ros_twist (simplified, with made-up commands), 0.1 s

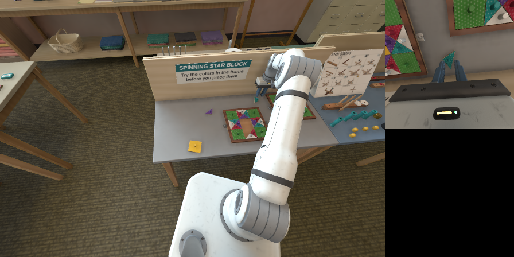R 758 -71 67, 0 0 -100, -33 95 0, 22. Base. Camera -9 168 736, 52 14 -84, 25 -97 0

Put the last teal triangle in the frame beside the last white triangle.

twist: {linear: {x: 0.017, y: -0.003, z: -0.073}, angular: {x: 0.00, y: 0.00, z: 0.00}}
gripper: {position: 0.022}
cmd_vel: {linear: {x: 0.000, y: 0.000}, angular: {z: 0.00}}
